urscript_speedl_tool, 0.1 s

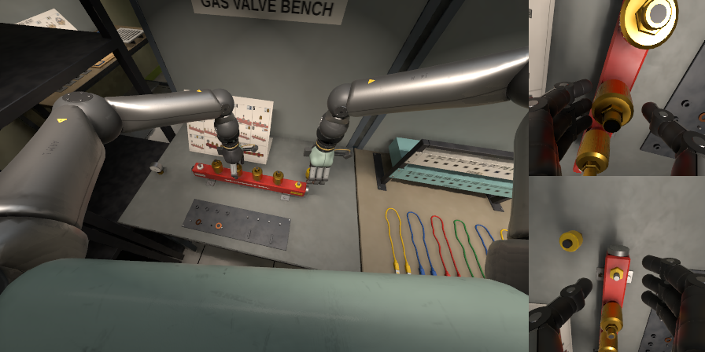R 186 570 383, -1 100 -1, -3 -1 -100, 56, tips 0 -37 145, 23 36 147, 0 36 147, -23 36 147. L -118 626 440, 0 100 0, 4 0 -100, 56, tips 0 38 145, 23 -36 147, 0 -36 147, -23 -36 147. Base. Head 2 57. Camera 748, 0 84 54, 100 0 0

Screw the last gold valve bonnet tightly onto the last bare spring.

speedl(in_tool([0.000, 0.000, 0.000, 0.00, 0.00, 0.00]), a=5) # right
rq_move(142) # right
set_thumb([0.000, 0.000, 0.000]) # right
set_index([0.000, 0.000, 0.000]) # right
set_middle([0.000, 0.000, 0.000]) # right
set_ring([0.000, 0.000, 0.000]) # right
speedl(in_tool([0.000, 0.000, 0.000, 0.00, 0.00, 0.00]), a=5) # left
rq_move(141) # left
set_thumb([0.000, 0.000, 0.000]) # left
set_index([0.000, 0.000, 0.000]) # left
set_middle([0.000, 0.000, 0.000]) # left
set_ring([0.000, 0.000, 0.000]) # left
set_base([0.000, 0.000, 0.00])
set_head([0.00, 0.00])
